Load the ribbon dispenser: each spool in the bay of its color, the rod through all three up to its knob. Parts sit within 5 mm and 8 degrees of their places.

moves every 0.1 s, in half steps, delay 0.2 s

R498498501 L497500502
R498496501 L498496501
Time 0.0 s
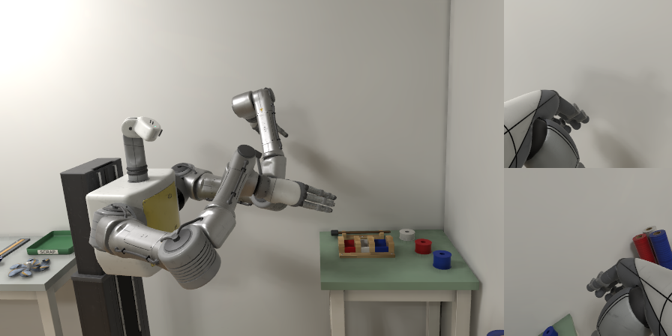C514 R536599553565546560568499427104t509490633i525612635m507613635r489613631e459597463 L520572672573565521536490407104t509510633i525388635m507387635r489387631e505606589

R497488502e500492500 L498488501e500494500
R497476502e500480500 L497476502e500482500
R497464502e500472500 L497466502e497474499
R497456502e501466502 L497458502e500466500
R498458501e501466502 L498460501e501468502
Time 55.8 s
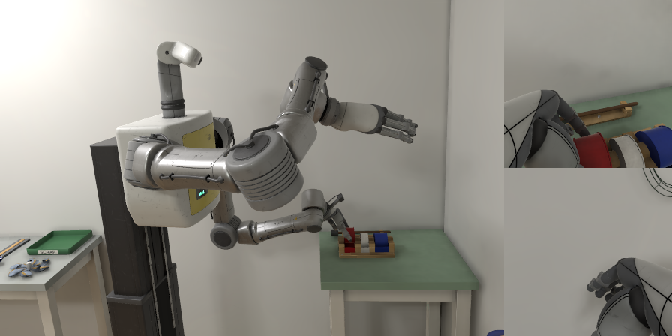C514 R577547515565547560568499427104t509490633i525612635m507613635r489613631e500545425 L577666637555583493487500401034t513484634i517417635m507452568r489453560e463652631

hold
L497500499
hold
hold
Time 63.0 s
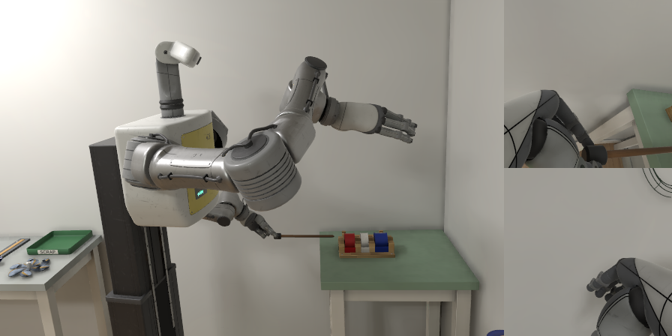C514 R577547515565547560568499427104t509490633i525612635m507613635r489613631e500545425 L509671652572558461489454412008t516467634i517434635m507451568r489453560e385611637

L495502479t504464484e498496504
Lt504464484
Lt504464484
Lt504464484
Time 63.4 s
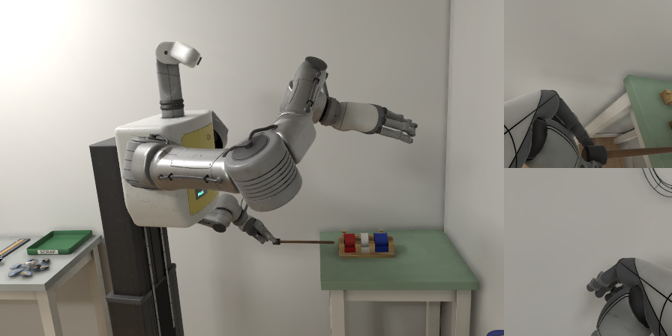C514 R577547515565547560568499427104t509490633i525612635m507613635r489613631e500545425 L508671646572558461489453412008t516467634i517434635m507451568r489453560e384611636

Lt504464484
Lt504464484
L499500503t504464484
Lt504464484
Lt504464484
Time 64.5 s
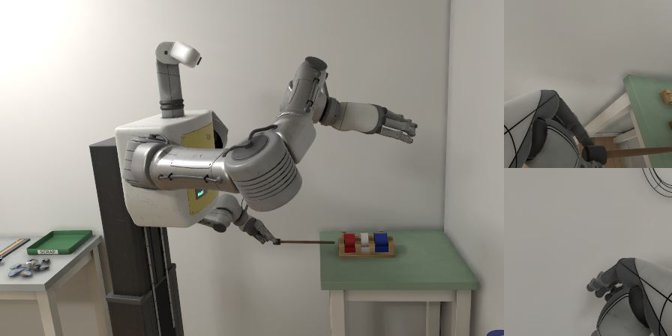C514 R577547515565547560568499427104t509490633i525612635m507613635r489613631e500545425 L509671646572557461490453412008t516467634i517434635m507451568r489453560e385612636

L519500497t504464484e516514516
L512500499t504464484
Lt504464484
Lt504464484
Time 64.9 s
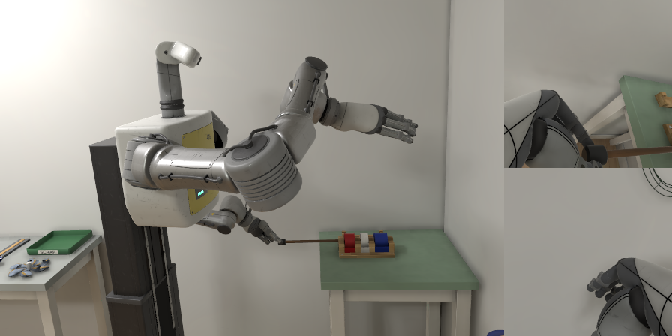C514 R577547515565547560568499427104t509490633i525612635m507613635r489613631e500545425 L514672645574556462490453412008t516467634i517434635m507451568r489453560e388615637

Lt504464484
L500498500t504464484
L516498499t504464484
L534500496t504464484e532524526
L553500493t504464484e550538534
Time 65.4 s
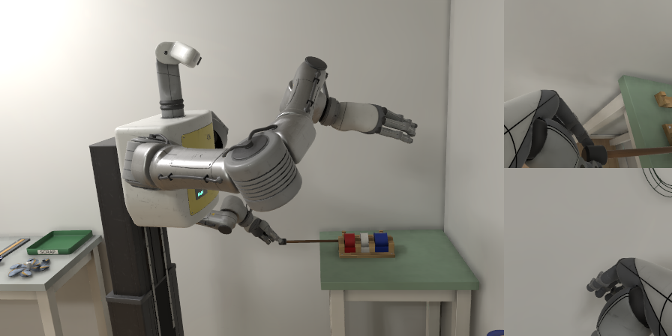C514 R577547515565546560568499427104t509490633i525612635m507613635r489613631e500545425 L515671645574556462490453412008t516467634i517434635m507451568r489453560e389616637

L569500492t504464484e565550528
L578498491t504464484e576558523
L581498488t504464484e582558522
L581498488t504464484e586554517
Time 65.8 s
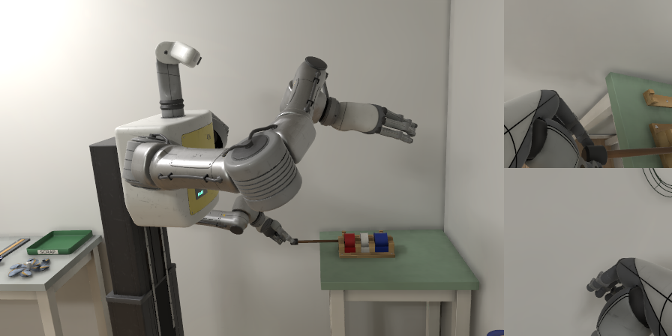C514 R577547515565547560568499427104t509490633i525612635m507613635r489613631e500545425 L529672643574556462490453412008t516467634i517434635m507451568r489453560e402626643

L583498490t504464484e588550513
L583498490t504464484e590546512
L580498490t504464484e589542507
L570498489t504464484e579532502
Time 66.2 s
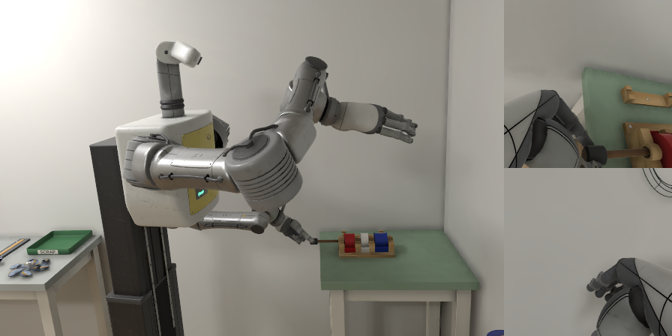C514 R577547515565547560568499427104t509490633i525612635m507613635r489613631e500545425 L547672641574556462490453412008t516467634i517434635m507451568r489453560e420637647

L557498491t504464484e566524501
L540498495t504464484e549516501
L527496497t504464484e534512501
L513498498t504464484
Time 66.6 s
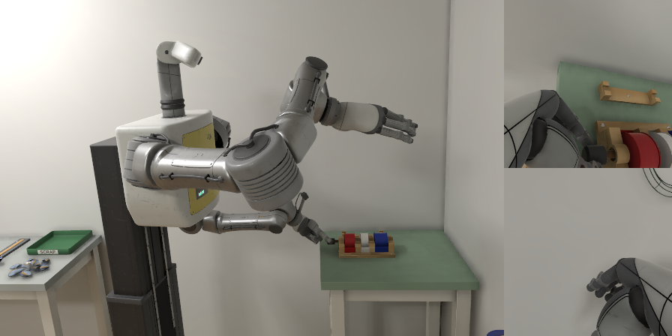C514 R577547515565547560568499427104t509490633i525612635m507613635r489613631e500545425 L560672639574556462490453412008t516467634i517434635m507451568r489453560e434642647

Lt504464484
Lt504464484
Lt504464484
Lt503472489i505526489
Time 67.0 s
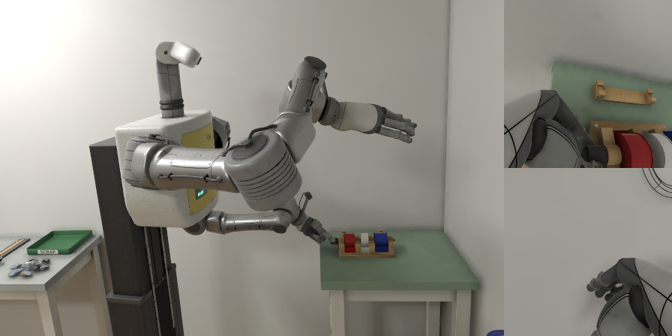C514 R577547515565546560568499427104t509490633i525612635m507613635r489613631e500545425 L562672639574556462490453412008t516467634i517434635m507451568r489453560e436643648

Lt501490497i502509497
Lt500501500i500499500
hold
hold
Lt500501500i500500499
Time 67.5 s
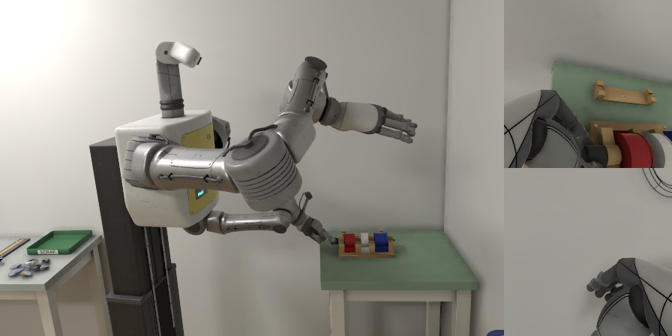C514 R577547515565547560568499427104t509490633i525612635m507613635r489613631e500545425 L562672639574556462490453412011t515468634i517432635m507451568r489453560e436643647

Lt500502500i500498500
Lt499506500i500493500m500501503r500502503
Li500493500m500502505r500503507
Lm499502508r500503507
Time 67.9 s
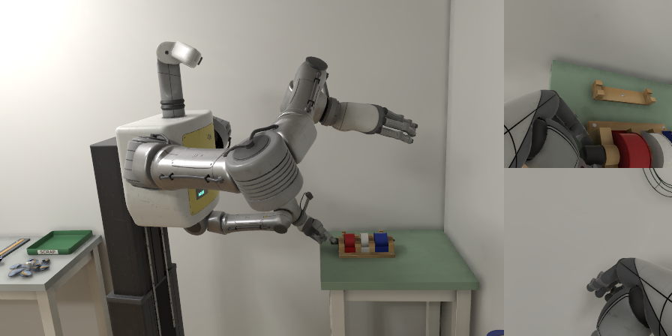C514 R577547515565547560568499427104t509490633i525612635m507613635r489613631e500545425 L563672638574556462490453412014t515470634i517430635m507451568r489453560e436643647

L496494501t500501500m499501507r500501506
L478478503t500503500i500496500m500500506r500500504
L458458506t499507500i500493500m500500502r500500503
L440440507t499510500i500491500m500499502e454476517
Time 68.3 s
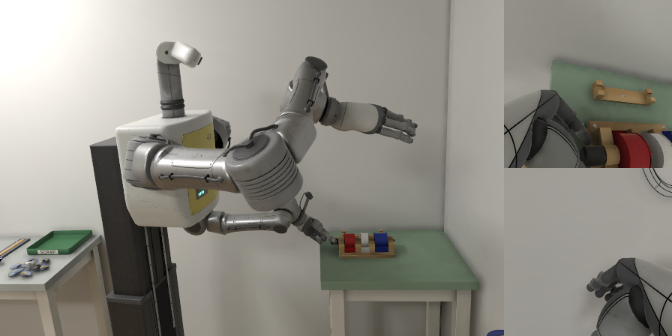C514 R577547515565547560568499427104t509490633i525612635m507613635r489613631e500545425 L562671639574556462490453412020t514475634i517423635m507454577r489456569e435642648

L432434507e449470520
L441440506r500500501e454472517
L456454506e465476512
L476474504
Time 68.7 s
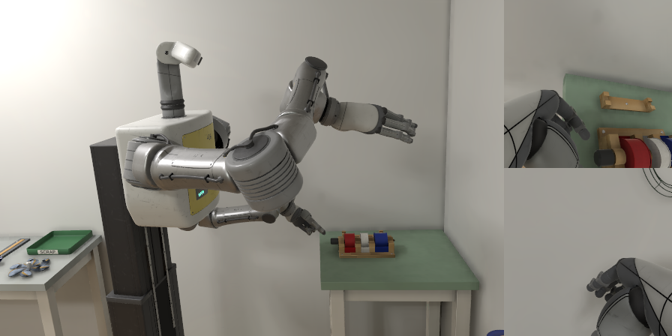C514 R577547515565546560569499427104t509490633i525612635m507613635r489613631e500545425 L549659640574556462491453412035t513484634i517414635m507453580r489456571e424637651

hold
hold
L497500499
hold
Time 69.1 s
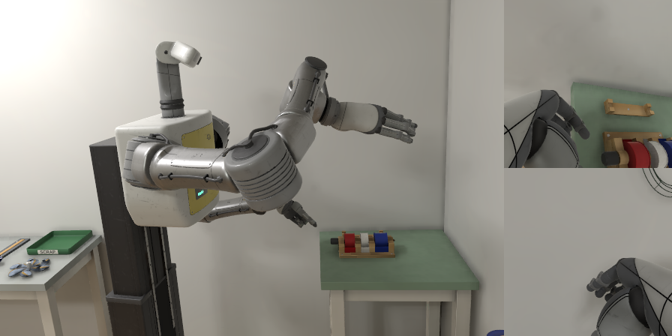C514 R577547515565547560568499427104t509490633i525612635m507613635r489613631e500545425 L545654641574556462490453412036t513485634i517414635m507453580r489456571e421635652

hold
hold
hold
hold
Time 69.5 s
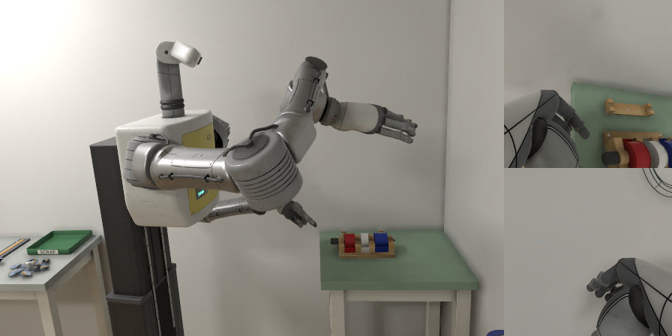C514 R577547515565547560568499427104t509490633i525612635m507613635r489613631e500545425 L545654641574556462490453412036t513485634i517414635m507453580r489456571e421635652

hold
hold
hold
hold
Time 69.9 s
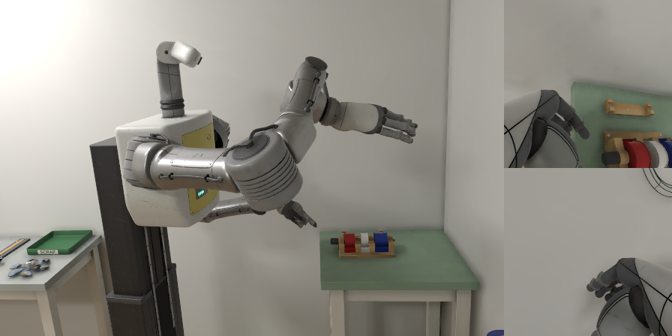C514 R577547515565547560568499427104t509490633i525612635m507613635r489613631e500545425 L545654641574556462490453412036t513485634i517414635m507453580r489456571e421635652

hold
hold
hold
hold
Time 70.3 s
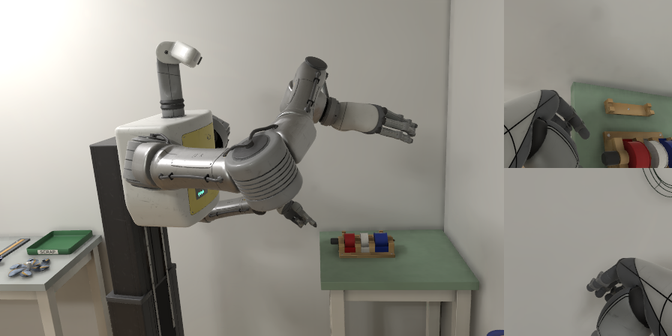C514 R577547515565547560568499427104t509490633i525612635m507613635r489613631e500545425 L545654641574556462490453412036t513485634i517414635m507453580r489456571e421635652

done
